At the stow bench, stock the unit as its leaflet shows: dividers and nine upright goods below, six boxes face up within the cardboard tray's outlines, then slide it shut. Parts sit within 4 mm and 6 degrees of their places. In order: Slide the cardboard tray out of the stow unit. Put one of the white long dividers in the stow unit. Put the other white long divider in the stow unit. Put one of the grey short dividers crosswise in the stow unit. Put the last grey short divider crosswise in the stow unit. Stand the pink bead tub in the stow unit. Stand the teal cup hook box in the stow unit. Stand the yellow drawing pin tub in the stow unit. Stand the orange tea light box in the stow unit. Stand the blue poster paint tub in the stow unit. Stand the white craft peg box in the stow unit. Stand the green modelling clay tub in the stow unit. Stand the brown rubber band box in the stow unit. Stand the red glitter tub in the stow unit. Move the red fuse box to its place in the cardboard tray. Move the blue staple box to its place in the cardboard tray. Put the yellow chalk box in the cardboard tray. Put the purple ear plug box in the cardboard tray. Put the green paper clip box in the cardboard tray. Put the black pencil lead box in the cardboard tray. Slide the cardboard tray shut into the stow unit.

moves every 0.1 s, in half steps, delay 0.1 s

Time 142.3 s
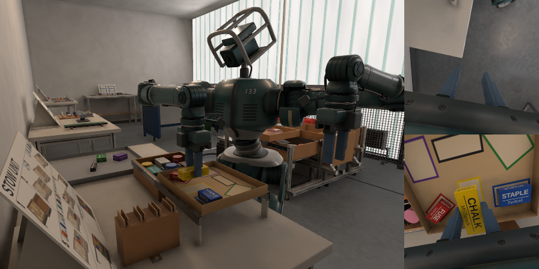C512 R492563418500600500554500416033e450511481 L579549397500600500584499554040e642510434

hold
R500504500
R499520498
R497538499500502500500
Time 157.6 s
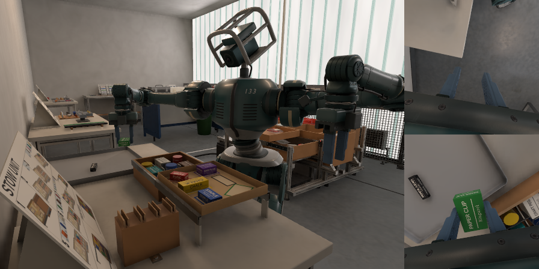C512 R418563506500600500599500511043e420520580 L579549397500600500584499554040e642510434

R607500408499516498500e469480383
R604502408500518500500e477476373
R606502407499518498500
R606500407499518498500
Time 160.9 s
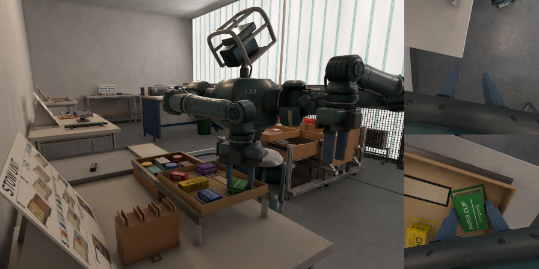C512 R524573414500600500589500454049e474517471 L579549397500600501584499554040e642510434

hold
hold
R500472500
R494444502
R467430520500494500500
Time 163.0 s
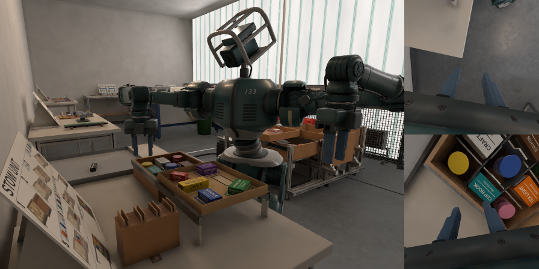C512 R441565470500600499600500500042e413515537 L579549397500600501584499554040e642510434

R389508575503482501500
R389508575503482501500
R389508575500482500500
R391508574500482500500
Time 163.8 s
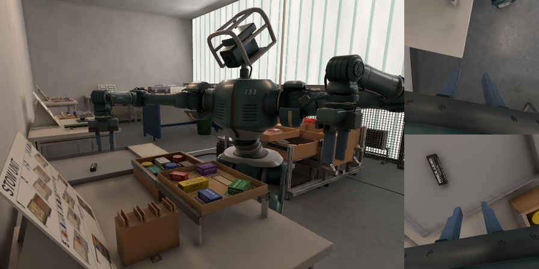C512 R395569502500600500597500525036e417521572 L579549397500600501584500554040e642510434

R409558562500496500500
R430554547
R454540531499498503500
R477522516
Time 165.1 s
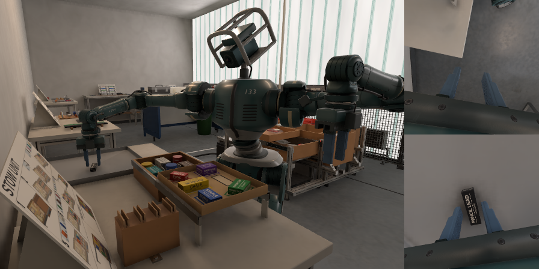C512 R376591515500600500596500528036e418523576 L579549397500600501584499554040e642510434

R502512499
hold
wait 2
R500502500499500498493
R500502500499500498504
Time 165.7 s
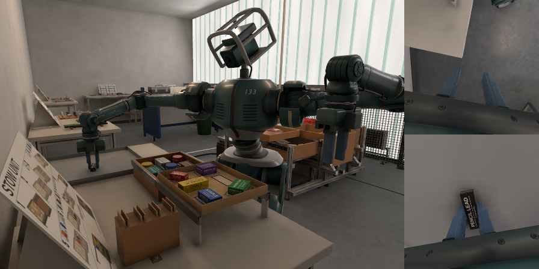C512 R376593514499600500596500528021e418523575 L579549397500600501584500554040e642510434

R500502500500500500500
hold
hold
R500470500
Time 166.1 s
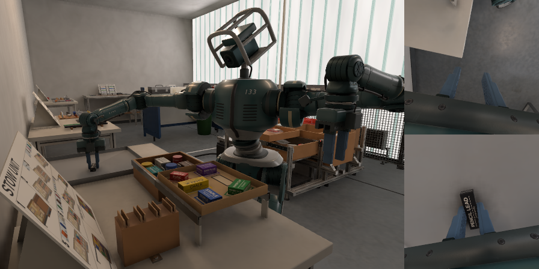C512 R376593514500600500596500528021e418523575 L579549397500600501584499554040e642510434

R503438498
R526410482
R554404466500498500500
R581410452502494499500e498486494
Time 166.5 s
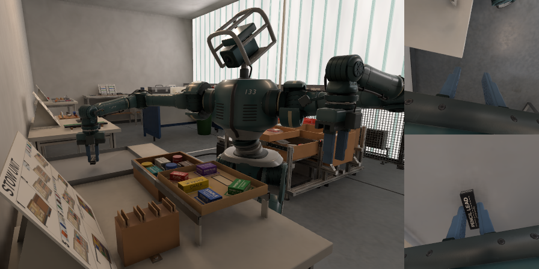C512 R378582513500600499596500528021e419522576 L579549397500600501584499554040e642510434

R599426443502494499500e494486485
R610442435500494500500e490488471
R615456431499494498500e486490461 Le498500501
R620472431501492497500e484488448
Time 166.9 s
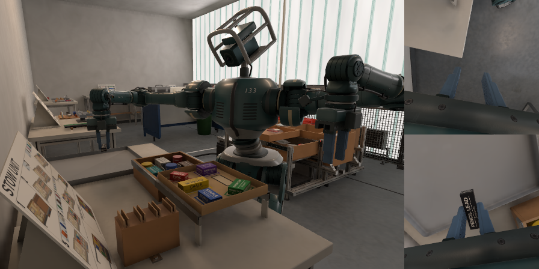C512 R397566502499600500595501532021e418520574 L579549397500600501584499554040e642509434

R623484429501492497500
R625496428501492497500
R625500428499494498500
R625502428499494498500
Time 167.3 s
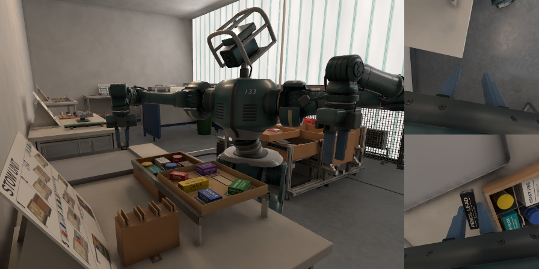C512 R422562487500600500593500537021e414517561 L579549397500600500584499554040e642510434

R623502429500492500500e496482391
R623502429500492500500
R623502429499492498500
R623502429499494498500
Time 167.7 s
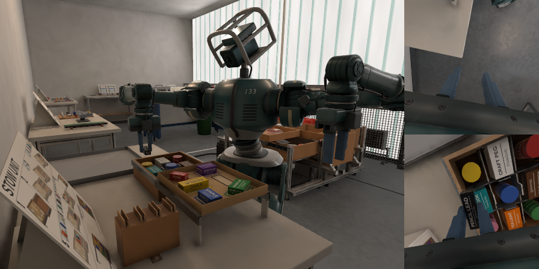C512 R448562472499600500591501542021e413514538 L579549397500600500584499554040e642510434

R622502427499494498500
R622502427499492498500e556486373
R623502429499492498500
R623500429499494498500
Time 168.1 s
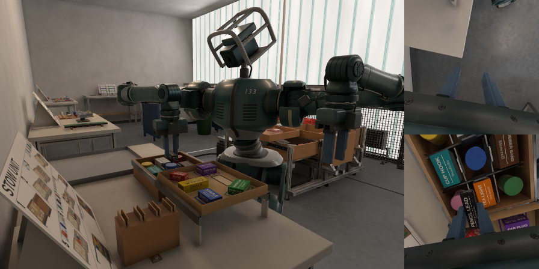C512 R474563457500600501589500546021e422512511 L579549397500600500584499554040e642510434

R622502430499494498500
R620502428497492499500
R615502431497492499500
R593500444
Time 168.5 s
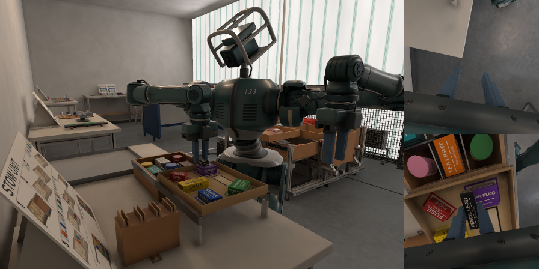C512 R499563443500600501586500551021e440511489 L579549397500600500584499554040e642510434

R566500458499496498500
R532500476
hold
R499500498
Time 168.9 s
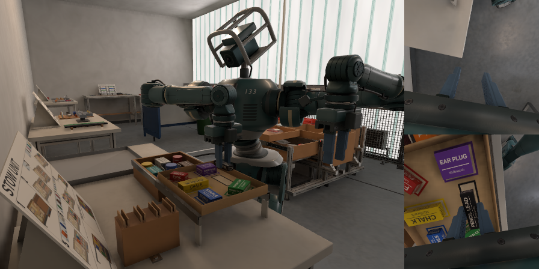C512 R514563434500600500585500553021e454511479 L579549397500600501584499554040e642510434

hold
R500504500
R497524499500498500500
R496544498500494500500
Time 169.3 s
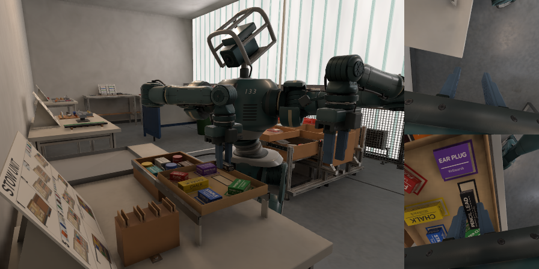C512 R514564434500600500585500553021e454511479 L579549397500600501584499554040e642510434

R496546498
R497538499
R500522500
R500512500500500500510
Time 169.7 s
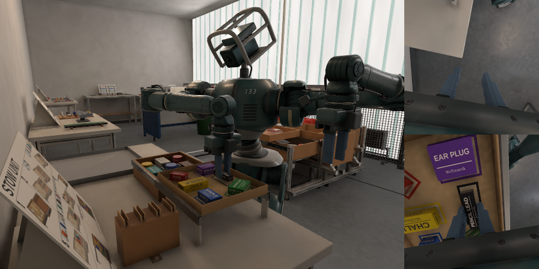C512 R513572433500600500583500556021e453516479 L579549397500600501584499554040e642510434

R500504500500500500506
hold
hold
hold
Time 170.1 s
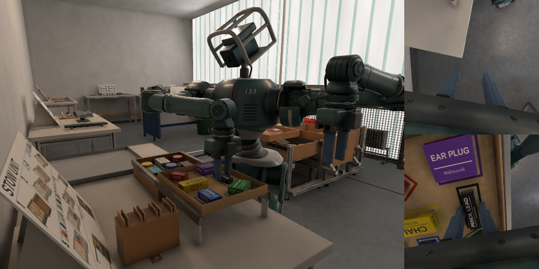C512 R513574434500600500583500556027e453517479 L579549397500600501584499554040e642510434

hold
R500470500 L476504497498482501496
R495438503500500500504 L449510496500460500488
R470422523 L419514494500438500500
R442426546500500500510 L401518492500422500489
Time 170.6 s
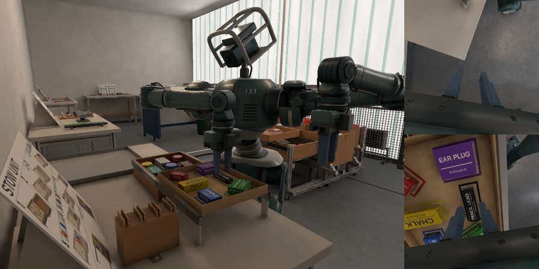C512 R513566434500600500583500556031e453514479 L573550396500600500573499569028e639508432

R413448568 L391520492500414500500
R399472583501500502507 L390520490501412502492
R392488590e405494598 L390520490501412502500e408478463
R392488590501500502507 L390520490500412500495
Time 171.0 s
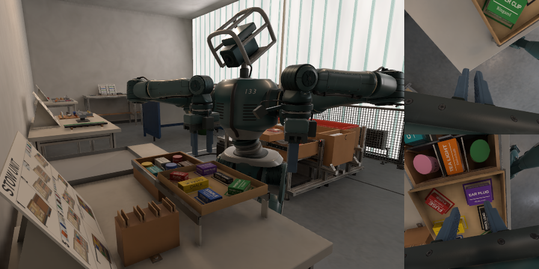C512 R495556449500600499583501556045e437508491 L550554394500600501520499598012e622504422

R392488590 L392518491498414501500
R392488590502500499507 L395520491498418501495
R390490591 L415516492500432500500
R390490591503500501507 L439510495500452500500
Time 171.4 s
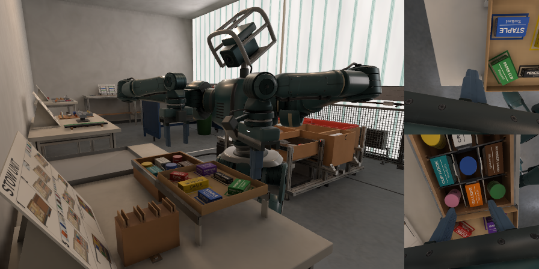C512 R472553467500600499583500555059e420509516 L528558392501600500462500592000e602502417

R392488590 L471504496499474503500
R394488589501500502507e485514645 L492502498
R392488590e499516645
R390488591503500501506e511522637
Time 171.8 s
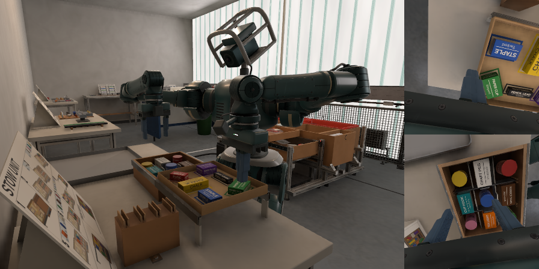C512 R450551486500600499583500555073e413513546 L523559392500600500447499585000e594502416

R389488590e522524625
R391488588501500502507
R392488590
R397490587501500502503
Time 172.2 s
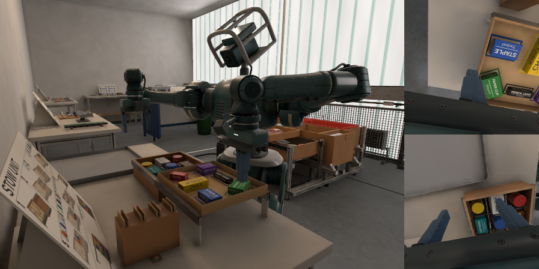C512 R428548504500600499583500555087e417517572 L523559392499600500447499585000e594502416

R415492570
R439494549
R466496525
R488500511
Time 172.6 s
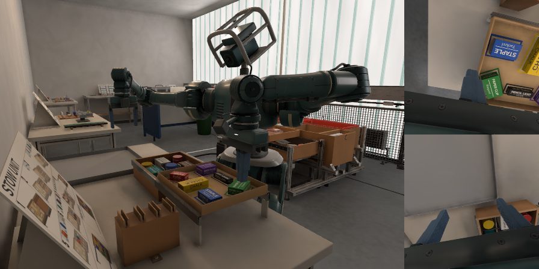C512 R412547517500600499583500555090e423520586 L523559392499600500447500585000e594502416

hold
R500500500
L503504501
L513524501
L524550503500498500500
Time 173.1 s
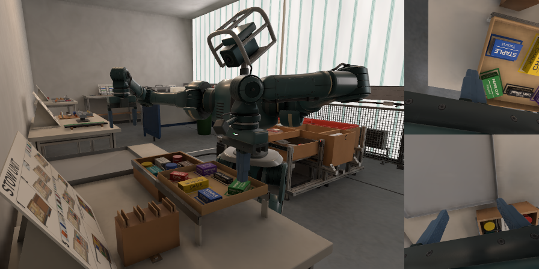C512 R412547518500600500583500555090e424521586 L523559392499600500447500585000e594502416

L521572503
L508578502
L496562505
L492538513e489506498
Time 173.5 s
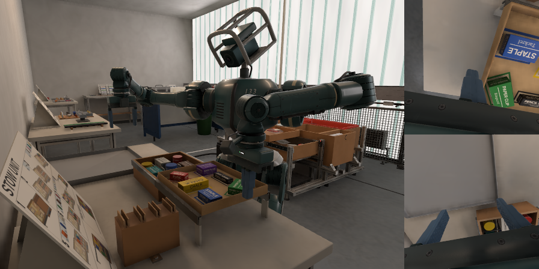C512 R412547518500600500583500555090e424521586 L526572392500600500446500584000e598507415

L487516521e490498500
L484502526
L475500538
L465500552
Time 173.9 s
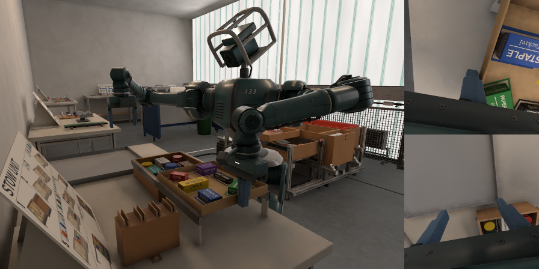C512 R412547518500600500583500555090e424521586 L524577396500600500446500584000e596508415

L459500564
L457500568
L455500569
L455500569502500499500
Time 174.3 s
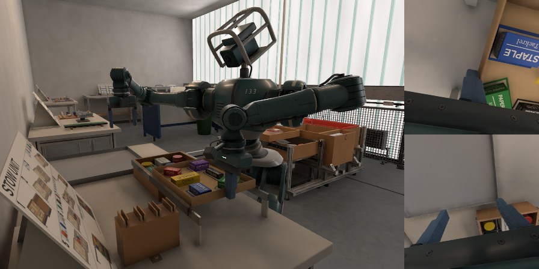C512 R412547518500600500583500555090e424521586 L516577408500600500446500584000e590507415

L455500569
L455500569500500500500
L455500569e446490510
L455500569e447490511
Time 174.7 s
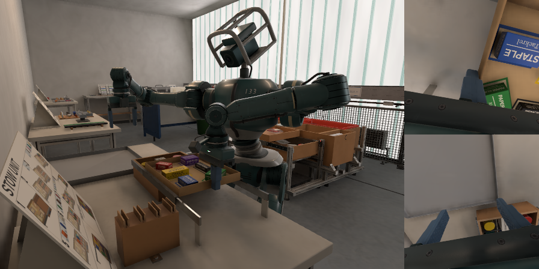C512 R412547518500600500583500555090e424521586 L507577422500600500446500584000e580507416

L455500569e444494514
L457500568e445496515
L457500568
L458500567
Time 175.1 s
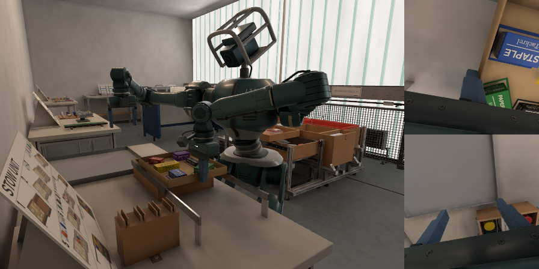C512 R412547518500600500583500555090e424521586 L498577436500600500446500584000e569505418

L463500556
L473500542
L481500530
L487500521
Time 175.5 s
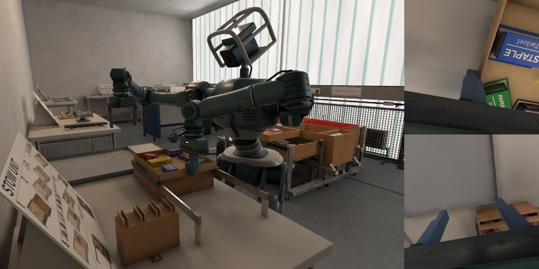C512 R412547518500600500583500555090e424521586 L491577448500600500446500584000e559505422

L493500512
hold
hold
hold
L499500503
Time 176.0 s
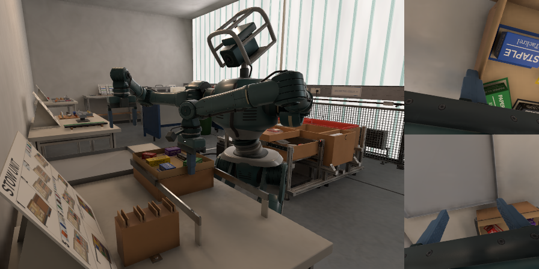C512 R412547518500600500583500555090e424521586 L489577451500600500446500584000e557505423

L498500504
hold
L498500504
L498500504
L496500505
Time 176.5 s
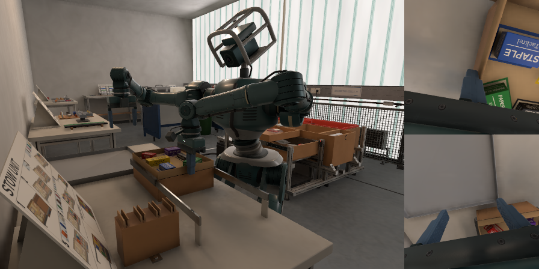C512 R412547518500600500583500555090e424521586 L489577451500600500446500584000e556505423

hold
hold
L500500500
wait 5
L504474495
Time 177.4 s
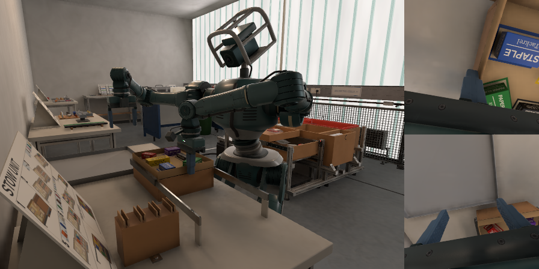C512 R412547518500600500583500555090e424521586 L488577451500600500446500584000e556505423

L508446490500500500510
L514412485500500500506
L528398481502500499511
L560420464
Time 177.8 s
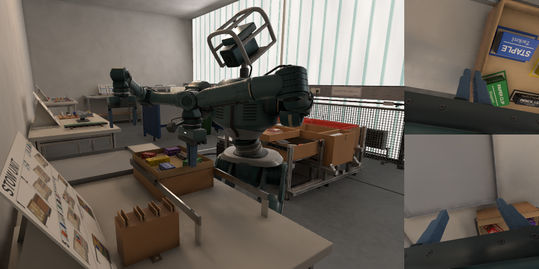C512 R412547518500600500583500555090e424521586 L490567450500600500446500584005e559500423

L593458444500500500520
L611482432
L614488433499500498515
L614490433e624508491
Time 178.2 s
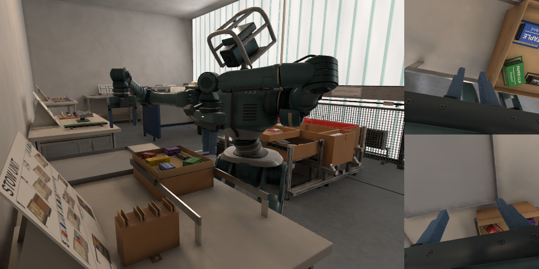C512 R412547518500600500583500555090e424521586 L507555440499600500446499584026e579496419

L615490431501500497515e626508501
L615492431e623514511
L614492433500500500515e620520520
L614490433
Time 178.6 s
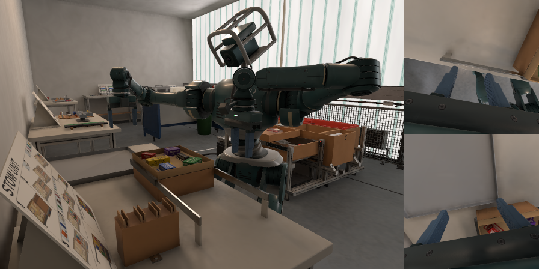C512 R412547518500600499583500555090e424520586 L530553426500600501446499584050e605498418

L615490431499500498514
L614490430
L613490431501500497514
L611490432
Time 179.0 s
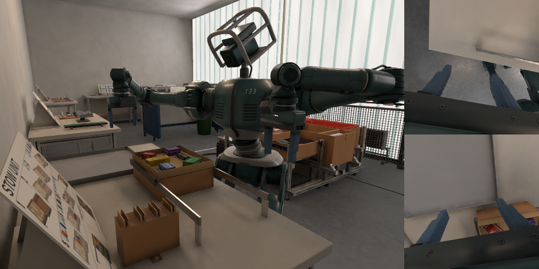C512 R412547518500600499583500555090e424521586 L554551412500600500446499584073e628504425

L608490434499500498508
L588492448e543514531
L562494463
L531498481
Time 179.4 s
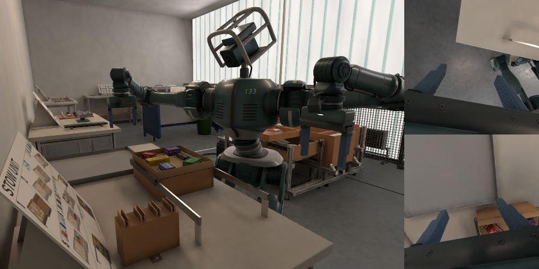C512 R412547518500600499583500555090e424521586 L575549399500600501446499584090e641509433

hold
hold
L500500500500500500500
hold
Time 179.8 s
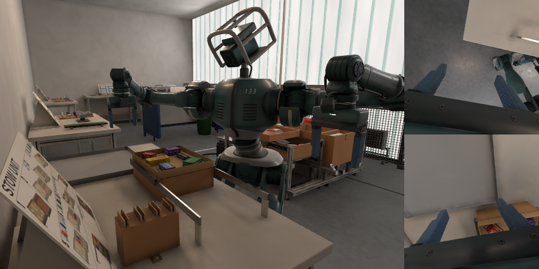C512 R412547518500600500583500555090e424520586 L579549397500600500446500584090e642510434

hold
hold
hold
hold
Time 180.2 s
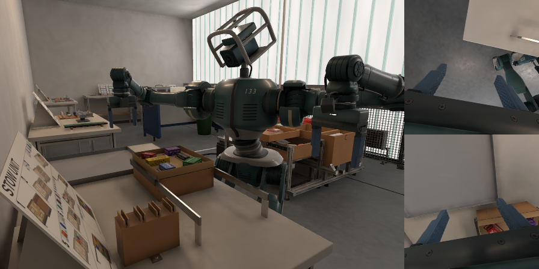C512 R412547518500600500583500555090e424520586 L579549397500600501446500584090e642510434

hold
hold
hold
hold
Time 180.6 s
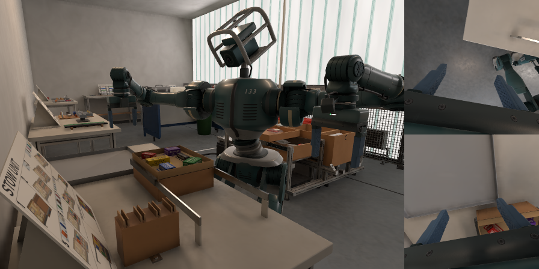C512 R412547518500600500583500555090e424520586 L579549397500600501446500584090e642510434

done
